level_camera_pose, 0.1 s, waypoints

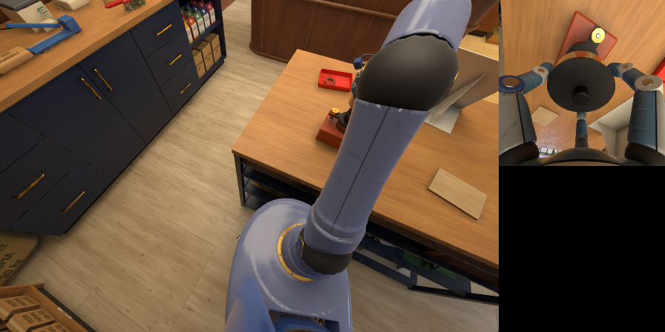R 379 417 469, -1 100 0, 53 0 85, 84, tips 0 -53 147, 43 23 147, -41 23 146. Base. Head 8 62. Camera 628, 0 88 47, 100 0 0
R595604367499600500553500585084t500500500i500500500m500500500 B500500500 E500500

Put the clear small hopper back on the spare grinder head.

R595606367500600500553500585069t500510499i482492497m517493496 E499500
